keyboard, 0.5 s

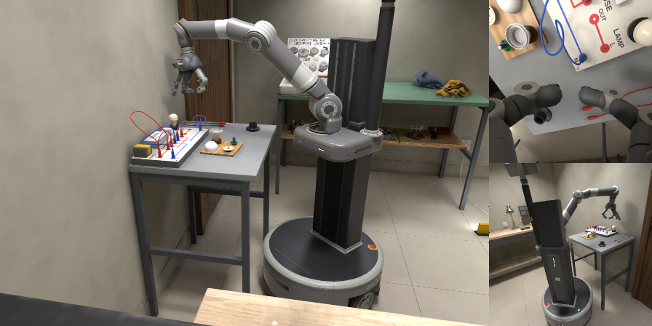R -230 383 1729, 15 98 -15, -74 21 63, 18, tips 0 -22 158, 30 124 157, 0 19 160, -30 125 157. Base. Camera 1396, 0 39 92, 100 1 0

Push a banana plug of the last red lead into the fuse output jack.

> d34 w68 k6 q41 j5 x1
